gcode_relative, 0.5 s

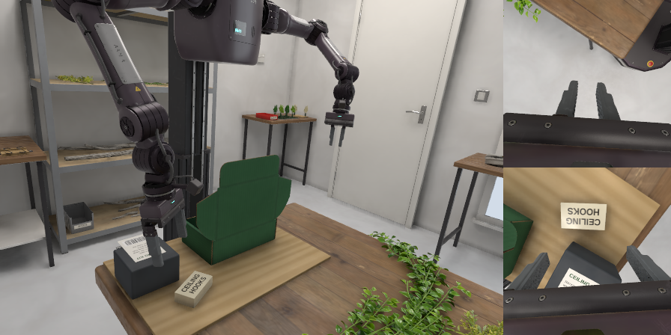R 291 -469 130, 14 9 -99, 34 -94 -4, 110. L 386 332 268, 6 -23 -97, -98 -20 -1, 25. Base. Camera 766 -917 517, -50 82 -29, 84 54 7

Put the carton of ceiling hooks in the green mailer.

T1 G91 G1 X44.6 Y26.8 Z-48.8 A0.0 B-4.4 C-7.0 S110.0
T2 G91 G1 X0.1 Y0.3 Z-0.2
